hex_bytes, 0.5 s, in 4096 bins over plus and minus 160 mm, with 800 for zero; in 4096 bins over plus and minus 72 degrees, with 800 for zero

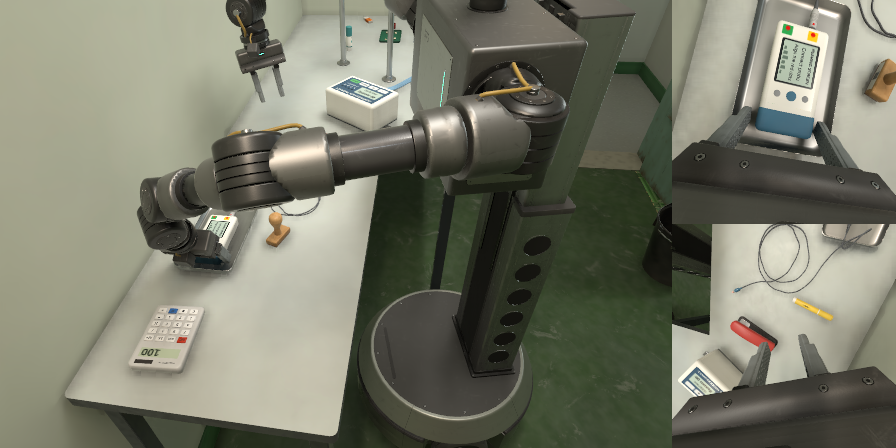R -187 537 1103, 16 98 -11, -94 12 -31, 40. L -319 728 719, 8 88 47, 99 0 -16, 88. Base. Camera 750, -3 67 74, 100 4 0

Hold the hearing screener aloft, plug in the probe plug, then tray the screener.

800800800800800800A24907803616800800800346800800800
